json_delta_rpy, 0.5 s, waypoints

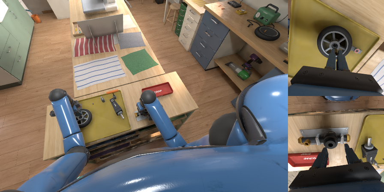R 423 -123 105, 22 4 -98, -16 99 1, 54. L 530 295 90, 0 0 -100, 97 25 0, 10. Base. Camera 95 -21 840, 49 -16 -86, -31 -95 0

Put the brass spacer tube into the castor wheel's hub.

{"right": {"position": {"x": -9.2, "y": 115.5, "z": -0.8}, "rotation": {"roll": 1.1, "pitch": -7.5, "yaw": 5.1}}, "left": {"position": {"x": -8.8, "y": 7.9, "z": 1.6}, "rotation": {"roll": 0.0, "pitch": 0.2, "yaw": 0.2}, "grip": 0.00}}
